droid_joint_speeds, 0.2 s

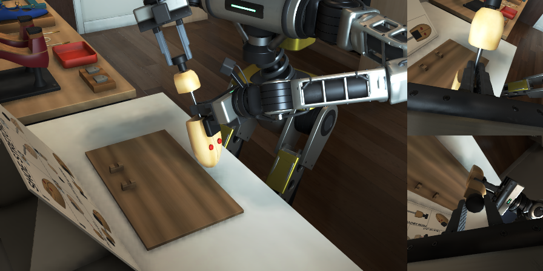R joints 103 26 -77 105 -69 81 -139, 364 23 1033, -3 40 -92, -68 67 31, 32. L joints 93 68 -108 126 144 -27 109, 360 73 925, 8 -91 -41, -100 -9 0, 7. Torso joints 324. Base. Camera 1029 693 1418, -63 -57 -53, -67 74 0

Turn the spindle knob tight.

[-0.03, 0.02, 0.01, 0.01, 0.00, -0.02, -0.03, 1.00, 0.00, 0.00, 0.00, 0.00, 0.00, 0.00, 0.00, 1.00, 0.000, 0.000, 0.000, 0.00]
